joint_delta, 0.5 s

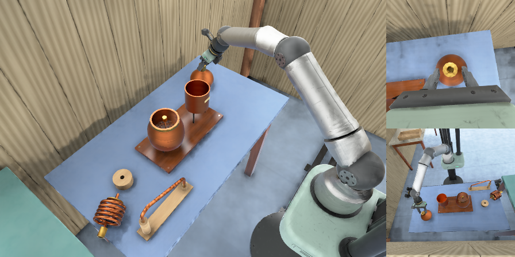R joints 19 56 -5 61 22 38 -34, 770 -253 867, 47 -1 -88, -3 -100 0, 54. Torso joints 460. Camera 178 600 1672, 38 -50 -78, -79 -61 1

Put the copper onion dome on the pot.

R498527500473499498504500
